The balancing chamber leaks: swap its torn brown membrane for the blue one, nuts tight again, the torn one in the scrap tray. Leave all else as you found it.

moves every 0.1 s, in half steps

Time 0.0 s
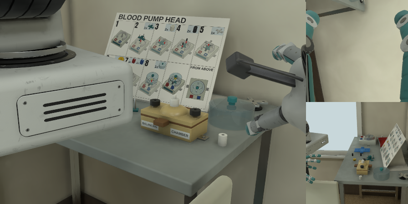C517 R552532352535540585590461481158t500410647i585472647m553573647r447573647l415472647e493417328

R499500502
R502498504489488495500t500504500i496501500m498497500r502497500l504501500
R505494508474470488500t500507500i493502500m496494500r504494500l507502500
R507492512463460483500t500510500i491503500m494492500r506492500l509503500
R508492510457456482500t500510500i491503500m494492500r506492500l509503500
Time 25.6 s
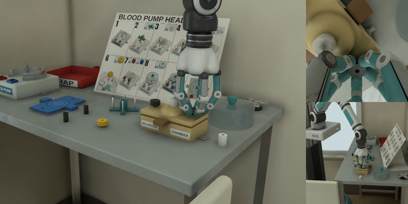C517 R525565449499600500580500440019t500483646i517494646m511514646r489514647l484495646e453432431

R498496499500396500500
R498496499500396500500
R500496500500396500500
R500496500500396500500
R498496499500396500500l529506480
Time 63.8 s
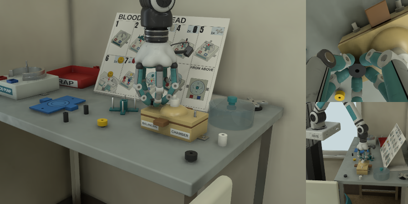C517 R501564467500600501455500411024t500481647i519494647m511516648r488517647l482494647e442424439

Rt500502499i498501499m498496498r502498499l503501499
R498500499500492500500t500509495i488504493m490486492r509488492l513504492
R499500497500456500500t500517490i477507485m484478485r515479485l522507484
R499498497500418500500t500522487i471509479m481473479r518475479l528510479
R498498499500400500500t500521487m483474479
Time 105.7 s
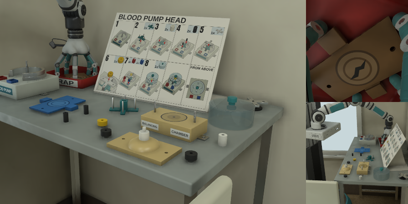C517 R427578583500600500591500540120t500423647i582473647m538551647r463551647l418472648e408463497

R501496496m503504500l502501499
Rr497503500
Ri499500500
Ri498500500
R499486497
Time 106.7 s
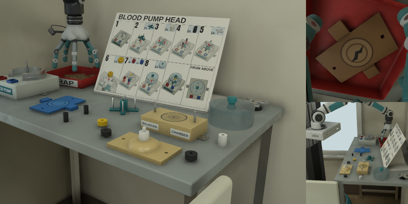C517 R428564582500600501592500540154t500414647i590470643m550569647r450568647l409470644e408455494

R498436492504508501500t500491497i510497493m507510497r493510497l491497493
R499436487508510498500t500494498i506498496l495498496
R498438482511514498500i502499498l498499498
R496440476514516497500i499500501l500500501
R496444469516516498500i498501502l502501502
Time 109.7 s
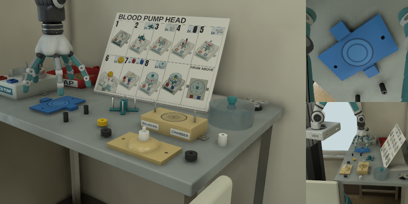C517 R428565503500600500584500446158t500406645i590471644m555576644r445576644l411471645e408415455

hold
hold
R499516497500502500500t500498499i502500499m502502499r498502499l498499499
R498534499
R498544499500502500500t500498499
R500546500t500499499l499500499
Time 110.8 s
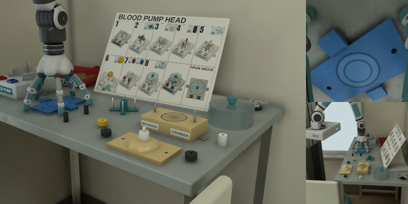C517 R428580503500600500583500445158t500404643i591471643m557578643r443577644l409470643e412423467

R501502498
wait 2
R499500497t500503501i497501501m498497501r502498501l502501501
Rt500506503i494502503m496495503r504495503l505502503
hold
Rl505502503
Ri495501502m497496502r503496502l506502503
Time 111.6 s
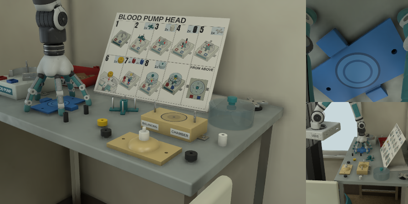C517 R428580503500600500583500445158t500407645i589472645m555575645r445575645l410471644e412423467

R499502497t500503502m497496502r503496502l507502502
hold
Rt500504501
Rt500505501
Rt500505501i496501501l506502501
Ri493502501l508502501
Rt500504501i493502501m501501500r500501500l508502501
Ri493502501l508502502
Rt500505501i493502501l508503502
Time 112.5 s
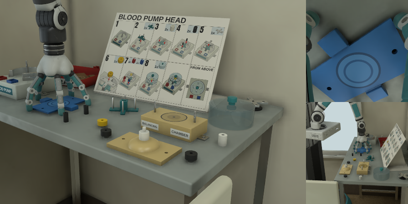C517 R428580503500600500583500445158t500411646i583473646m554575646r446575645l418473645e412423467

Rt500506501i493502501l508503502
Ri498501501l504501501
Rt500505501
Rt500505501
Rt500505501
Rt500505501
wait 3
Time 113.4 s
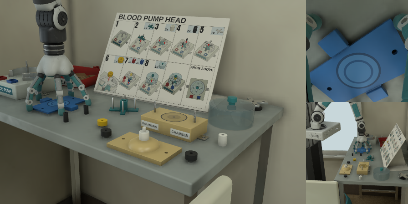C517 R428580504499600500583501445158t500415646i582474646m555575645r446575645l418474645e412423467

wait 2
Rt500501501i497501501m498497502r501498501l505501502
Rt500505502i490503503m494491504r505493503l511503503
Rt500510503i483505504m490485505r509487505l518506504
Rt500513503i479506504m487482506r512484506l523507504
Rl522506504
hold
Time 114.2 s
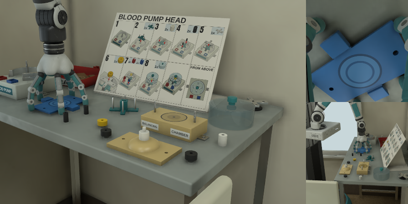C517 R428579504500600500583500445148t500420648i581477646m549567649r451568649l420478646e412423467

R499510497500500500500t500508502r507490503
hold
hold
hold
R499508497
R498504496
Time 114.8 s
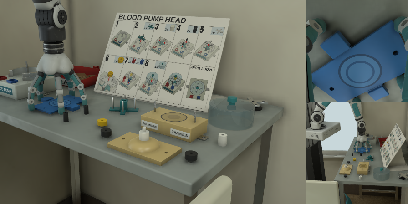C517 R428579504501600500583499445142t500422648i581477646m546564650r453565650l421478646e412423466

hold
hold
R501506496t500505501
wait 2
R501498498500500500500
hold
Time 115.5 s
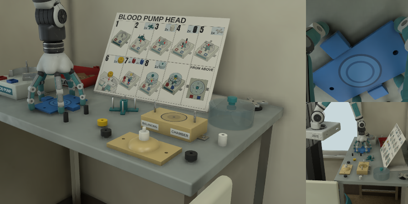C517 R428579504501600500583499445133t500426649i581477646m543559651r456561651l421478646e412422466

Rr503497501
hold
R499498497
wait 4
Rt500497500i483502504m500501500r499501500l517502504
Rt500488498i495498502m507509497r494509497l504498502
Rt500479495i507494498m513518493r488517493l492494498
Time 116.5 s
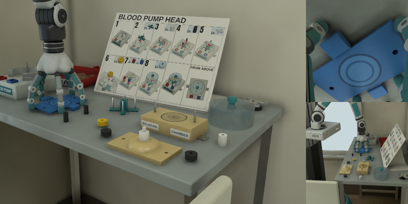C517 R428578504501600499583499445134t500424649i581477647m543559652r456561651l420477647e412422466

Rt500480494i510494497m513518492r488517492l489493497
Ri511495496l488494496
Ri506498498l494497498
Ri501499499
hold
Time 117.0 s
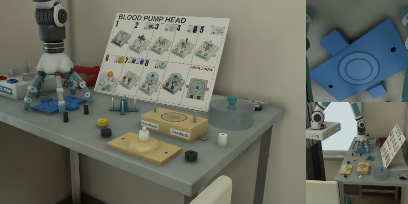C517 R428578504501600500583499445158t500404643i591470643m556577644r444577643l408470643e412422466

hold
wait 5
R501500498502500501500
hold
hold
R498496499
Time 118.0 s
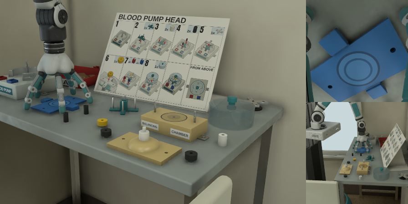C517 R428579504501600500583500445158t500404643i591470643m556577644r444577643l408470643e412422466

R498486496
R497478493
R499484494
R499494497
hold
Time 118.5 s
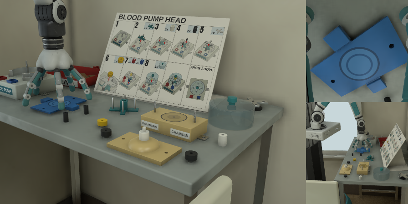C517 R428576503501600500583500445158t500404643i591470643m556577644r444577643l408470643e411420464

hold
R503510499
R506520499499500502500
R503522499
R501518498
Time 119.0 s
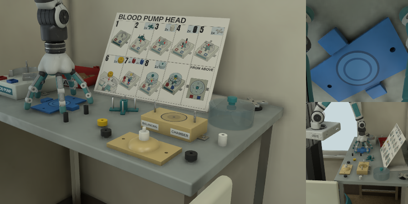C517 R429579504500600499583500445158t500404643i591470643m556577644r444577643l408470643e413423466

R499510497
hold
Rt500501500l501501500
hold
Rt500504502m499498501l504502502
R499500497t500506503i497502502m497496503r502497502l505502503
R499498497t500505503
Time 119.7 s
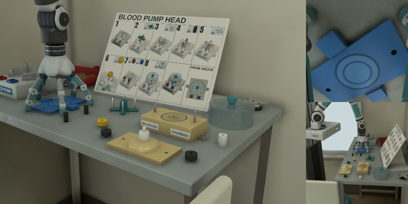C517 R429580504500600500583500445158t500405644i591470643m556577644r444577643l409471644e413424467

Ri496501502m497495503l506502503
Rt500503502i496501502m496494502r502497502l506502502
Rt500504501i496501502m495494501r502497502
Rt500504501m496495501r502497502
Rt500504501i497501502m498497501r502496502
Rt500504501i497501501m497496501r503496501l506502501
Ri496501501m495494501l507502501
Rt500504501i495501501l507502501
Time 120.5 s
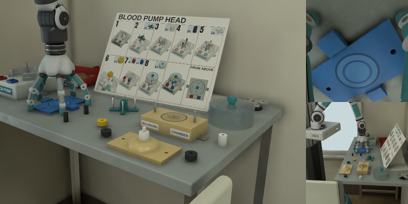C517 R429580504500600500583500445158t500410646i587472646m552571646r447573646l416473646e413424467

Ri495501501m496494501r503496501l507502501
Rt500506501i494502501m496493501r504494501l507502501
Ri494502501m496493501l507502501
Ri499501500m495494501r504495500l503501501
Rt500505500m495494501r504495500
Rt500505501i499500501m495494501r504494501l502500501
Rt500506501m495493501r505494501
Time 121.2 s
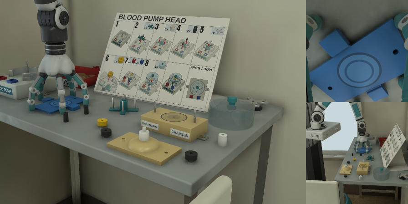C517 R429580504500600500583500445147t500415646i584473646m546564645r452566646l420474646e413423467

Rt500506501r505494501
Rm495493501r505494501
Rr504494501
Rt500505501m495494501r504494501
Rm495493501r504494501
Rr505494501
Rt500505501r505494501
Rm496494501r505494501
Rt500505500m496494501r504494501
Rt500505500m496494501r504494501
Rr504494501
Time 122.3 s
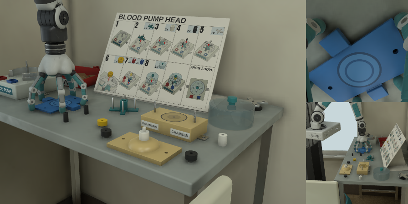C517 R429580504500600500583499445133t500421646i584473646m542557646r457559646l420474646e413423467

Rt500505501m496494501r504494501
Rr504494501
R498502496
R498500496r504495501
Rt500504500m497495500r504495500
Rm497496500
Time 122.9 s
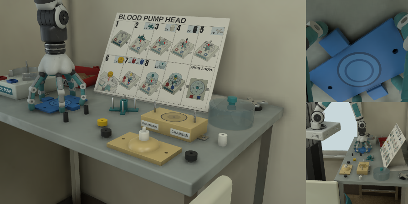C517 R429579504500600499583499445122t500426647i584473646m539553646r461554646l420474646e412423467

Rm499500500r503495500
Rt500502500r503495500
Rt500498500r504495500
Rt500499500i497501501m498498500r501498500l504501501
Rt500504501i490503503m494492501r505494501l510503503
Rt500510501i483505504m490487500r509488500l517506503
R499496497t500512501i480506505m489484499r511485499l520507504
R499480497l520506503
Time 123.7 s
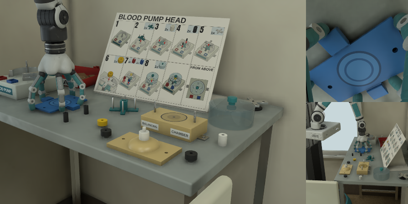C517 R429579504500600499583500445114t500427647i582473646m536551647r465550646l422475646e412423466

R501458496t500511501i480506505m493487499r507486499
R504440493502494501500i480507505
R511436490500488500500
R520440487500482500500
R528446483500478500500
